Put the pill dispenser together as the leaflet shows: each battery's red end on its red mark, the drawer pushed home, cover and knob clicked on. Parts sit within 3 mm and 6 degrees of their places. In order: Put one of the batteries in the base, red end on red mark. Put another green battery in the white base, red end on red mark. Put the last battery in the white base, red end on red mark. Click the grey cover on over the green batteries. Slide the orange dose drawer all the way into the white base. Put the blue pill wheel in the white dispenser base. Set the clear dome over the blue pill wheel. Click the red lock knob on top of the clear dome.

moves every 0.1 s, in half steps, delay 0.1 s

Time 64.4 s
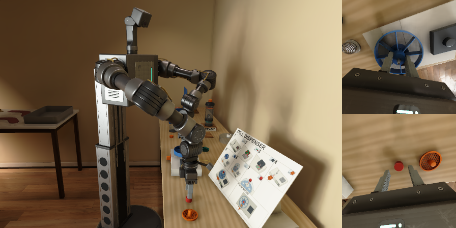C515 R524645459501600500507500400050e483534439 L525634554500600500442500418032e560533593

L498508500500526500500
L500514502
L500518502
hold
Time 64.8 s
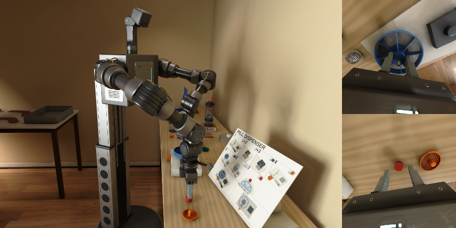C515 R524645459501600500507500400050e483534439 L525637554500600500433500425032e559534592

L500504500
hold
hold
L500500500500500500510
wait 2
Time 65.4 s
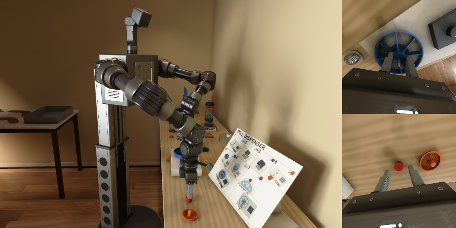C515 R524645459501600500507500400050e483534439 L525638554500600500434500425032e559535592

hold
L500488500
L500466500
L505438505e511442504
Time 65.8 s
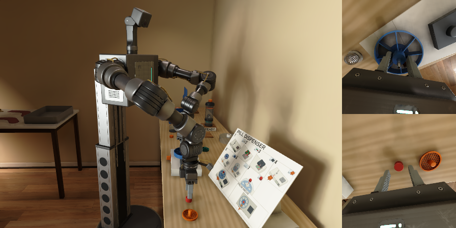C515 R525645459501600500507500400050e483534439 L525636554500600500434500425042e560533592

L515416517
L537412538500500500503
L563428564
L585456584500500500506
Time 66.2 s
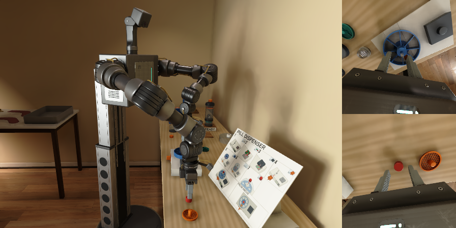C515 R524645459501600500507500400050e483534439 L530621558500600500433500425044e565519601

L597480597
L600500602
L600514602e515496629
L600522600502498500505e506502622
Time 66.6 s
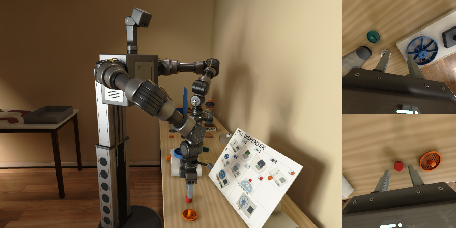C515 R525645460501600500507500400050e483534439 L548618577500600499433500425048e570515628

L599528597e500506612
L599530597e495514607
Re504498503 L600532600e487528604
L598534599
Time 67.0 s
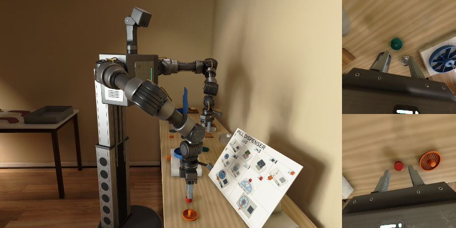C515 R524645459501600500507500400050e483534439 L567623597499600500434500425053e568518649

L598534599
L595532595498498498503
L591532588e486532548
L573532572
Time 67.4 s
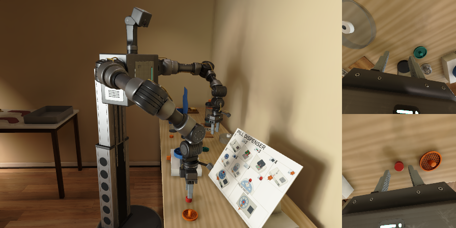C515 R525645460501600500507500400050e484534439 L586629616500600500435500424056e565523661

L549534551
L527526528
hold
L502502500
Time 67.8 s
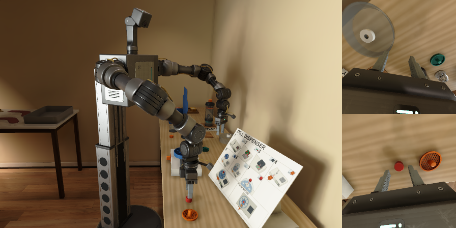C515 R525645460501600500507500400050e483534439 L595635625500600499435500424056e564527663

hold
hold
L513498509500514500500
L529496518502532500500
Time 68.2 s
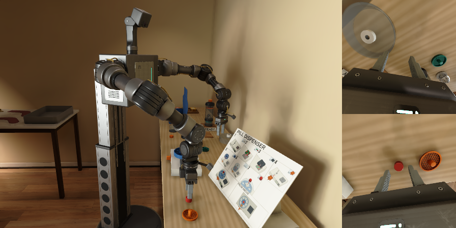C515 R524645459501600500507500400050e483534439 L595635625500600500434500424056e564527663

L551492531502554500500
L564490539500572500500e505498487
L571490545500578500500e503508486
L569496544500576500500e504518478
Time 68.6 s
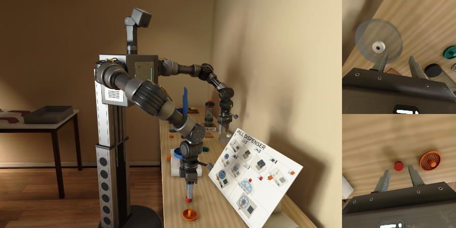C515 R524645459501600500507500400050e483534439 L605634632500600500411500455056e565527660

L553504533500562500500e502526478
L535510521500544500500e502520478
L514510511500524498500e504512491
L505504503
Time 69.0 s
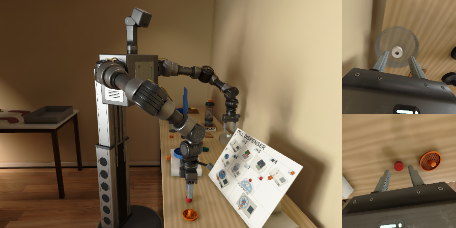C515 R525645460501600500507500400050e483534439 L614635638499600500400499491056e566530656

hold
L500498500500500500500
hold
hold
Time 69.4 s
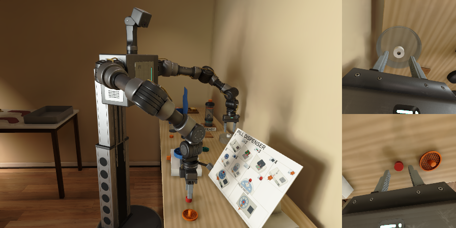C515 R524645460501600500507500400050e483534439 L614635638500600500400500493056e566530656

R500500500 L500516500500500500495
L500532500500500500491
L498542500
L500538500
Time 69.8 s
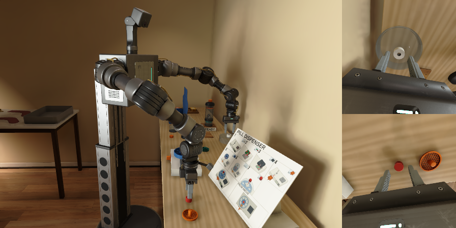C515 R524645460501600500507500400050e483534439 L614639638500600500400500493047e566534654

L500524500
L500512502500500500479
hold
L500500500
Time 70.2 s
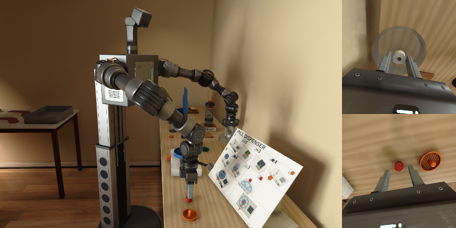C515 R525645460501600500507500400050e483534439 L614643638500600500400500493033e566537652

hold
L500496500500500500492
L498478498
L495456495
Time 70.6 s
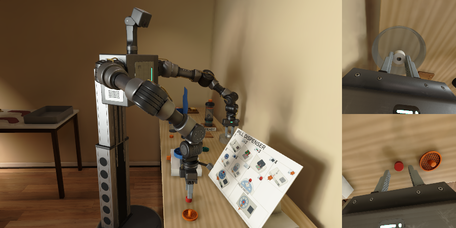C515 R525645460501600500507500400050e483534439 L614642638500600500400500493032e566536653

L484430478
L468418457
L447422430
L432438411
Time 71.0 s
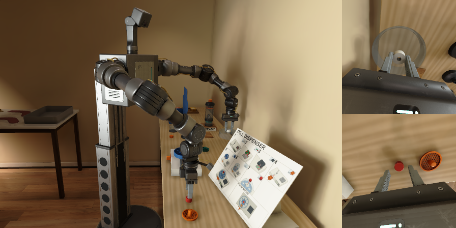C515 R524645460501600500507500400050e484534439 L609628631500600500400500493032e566525659

L425454397
L424466393
L418474390
L415478393
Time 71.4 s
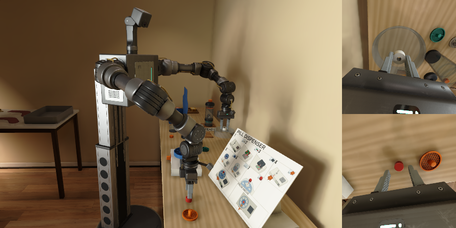C515 R525645460501600500507500400050e483534439 L594621610500600500400500493032e567521655

L412480399
L407480402e510490439
L402482407
L400480409
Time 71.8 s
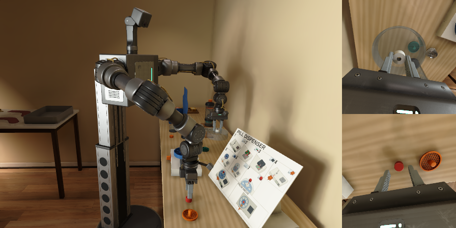C515 R525645460501600500507500400050e484534439 L577617590500600500400500493032e569519643

L397480414
L392480419
Re500500500 L389480423e497488404
L386480426e491472394
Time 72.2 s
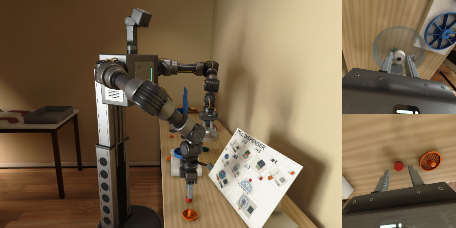C515 R525645460501600500507500400050e484534439 L556613574500600500400500493032e570519627

Re500500500 L386480430e484474389
L385484432e476486387
L392492438
L405502444e464502397
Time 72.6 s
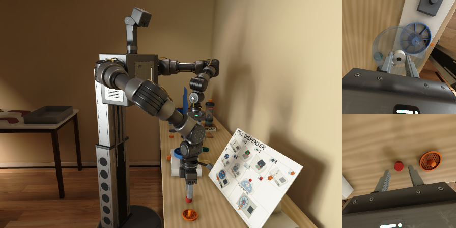C515 R524645459501600500507500400050e484534439 L535610560500600500400500493032e566515605

L431518460e471498421
L458524475e480502449
L482518490
hold
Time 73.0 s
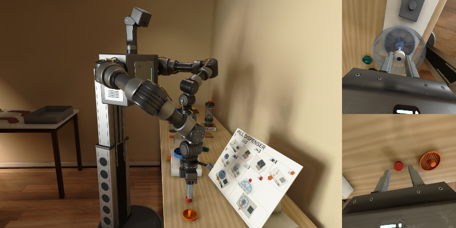C515 R524645459501600500507500400050e484534439 L524614554500600500400500493032e561516593

hold
hold
hold
L500516500
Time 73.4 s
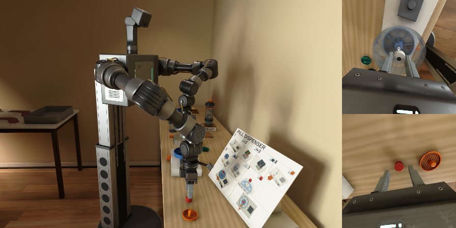C515 R525645460501600500507500400050e484534439 L525614554500600500400500493032e561516593

L500534500
L500548502
L500550502
L500548502
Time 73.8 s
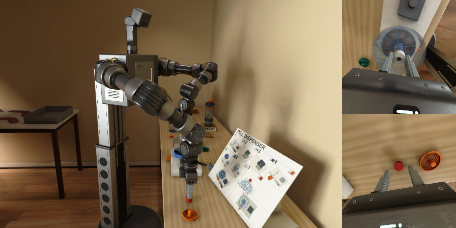C515 R525645460501600500507500400050e483534439 L525622554500600500400500493032e561523593

L500542500
L500538500
L500532500
L500526500
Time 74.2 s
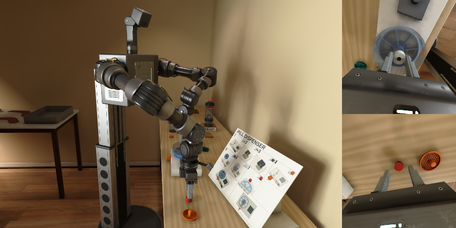C515 R524645460501600500507500400050e483534439 L525630554500600500400500493032e560530593

L500520500
hold
L500504500
hold
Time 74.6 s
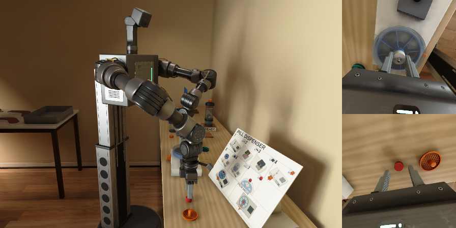C515 R524645460501600500507500400050e483534439 L525633554500600500400500493032e560532593

hold
L500500500500500500510
hold
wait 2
R500502500500500500496 L500496500
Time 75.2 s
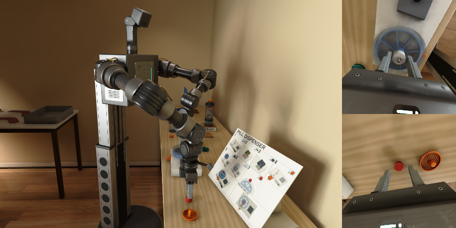C515 R524645460501600500507500400050e483534439 L525633554500600500400500493042e560532593

R500516500 L500478500
R500532500500500500492 L506458501500500498503
R500540500 L528446502
R502538500 L557446499500498500504e518442530
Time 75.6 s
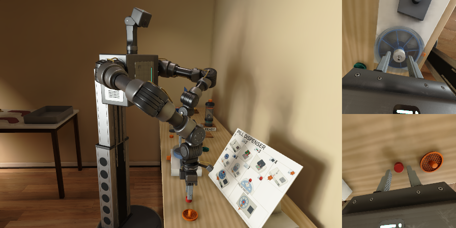C515 R525649459500600500507500400042e484538440 L525628554500600500400500493045e561527593

R502524500 L594458500
R502512502500498500475 L620474500500500500505
L632488502
R500500500 L638496501500500500503
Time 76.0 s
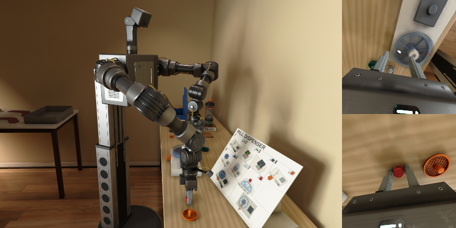C515 R525653459500600500507500400027e485540442 L544620554500600500400500492054e565519603

L639502499
L635504499
L627506499
L614508500
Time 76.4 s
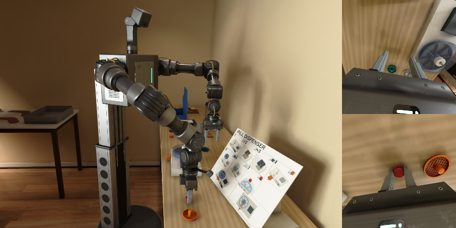C515 R525653459501600500508500400026e485540441 L571621555500600500400500492057e566519606

L582514498
R500496500 L553520498
R499476504 L525514499
R500452512 L508506500
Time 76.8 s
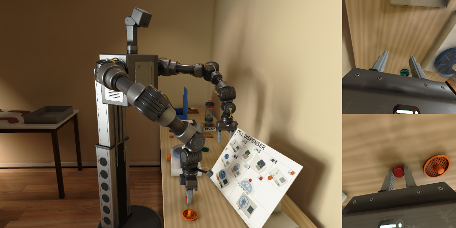C515 R525653459500600500508500400026e484539441 L586624555500600500400500492057e565522603

R502432543
R499424575
R501428608
R501442625500500502500
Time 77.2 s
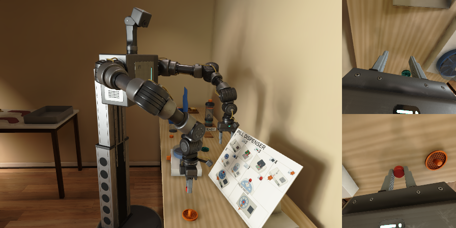C515 R525640469501600500508500400026e487531441 L586624555500600500400500492057e565522603

R503456637e564480558
R504464642
R502470641
R502474641
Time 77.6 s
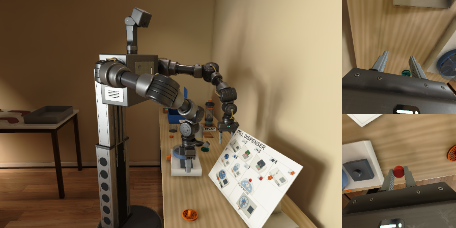C515 R525631496500600500508500400026e500529454 L587624555500600500400500492057e565522603

R500476643
R500476641
R500474641e558494616
R502474641
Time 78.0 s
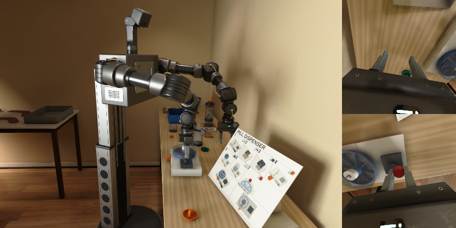C515 R525626523500600500507500400026e511529475 L587624555500600500400500492057e565522603

R501478635
R502484623
R500498592
R502508562
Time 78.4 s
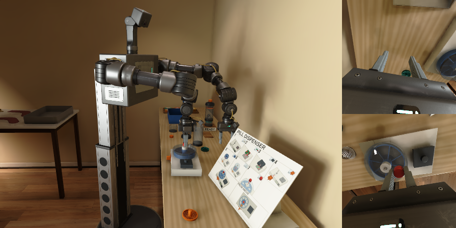C515 R525622549500600500508500400026e518529496 L587624555500600500400500492057e565522603

R500508529
hold
hold
hold
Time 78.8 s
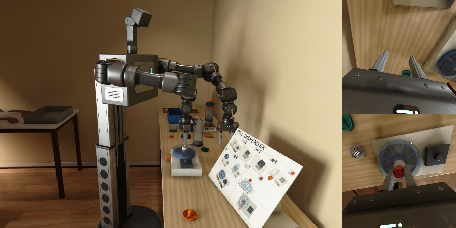C515 R525624554500600500507500400026e518530500 L587624555500600500400500492057e565522603

hold
R502512500
R502524498
R502528498
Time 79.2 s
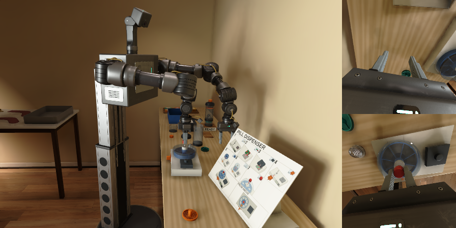C515 R525625554500600500508500400026e518531500 L587624555500600500400500492057e565522603

R502524498
R500520500
R500518500
R500520500
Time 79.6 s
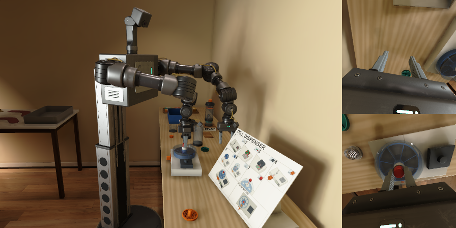C515 R525629554500600500508500400026e518534500 L586624555500600500400500492057e565522603

R500526500
hold
hold
hold
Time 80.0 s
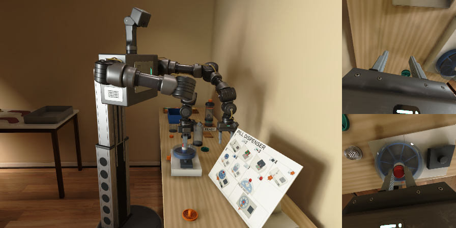C515 R525629554501600500508500400026e518534500 L586624555500600500400500492057e565522603

R502518500
R502510500
R502504500
R502498500
R502496500
hold
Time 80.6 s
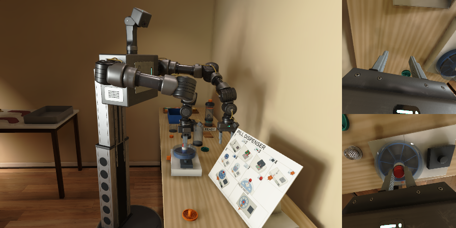C515 R525629554500600500508500400026e518534500 L587624555500600500400500492057e565522603

hold
R500500500
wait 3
R500500500500500500510
hold
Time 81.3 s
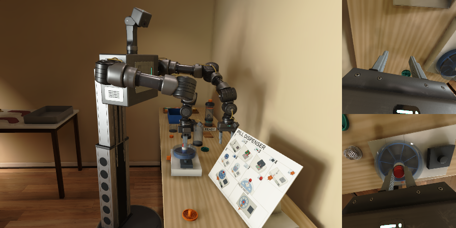C515 R525629554500600499508499400026e518534501 L587624555500600500400500492057e565522603

hold
hold
R498492500
R498476502502500500500
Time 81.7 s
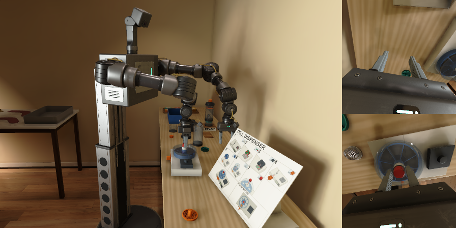C515 R525628554500600499508499400036e518534500 L587624555500600500400500492057e565522603

R496456501502500500514
R485436503e507442497
R476426507500500500520e509424508
R472426509e507422507
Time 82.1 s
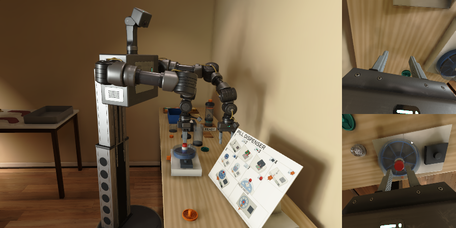C515 R523617555500600500508500400052e519524500 L587624555500600500400500492057e565522603

R474438509e502430509
R478460506e500448510
R483482503e500466512
R492494500e499490504
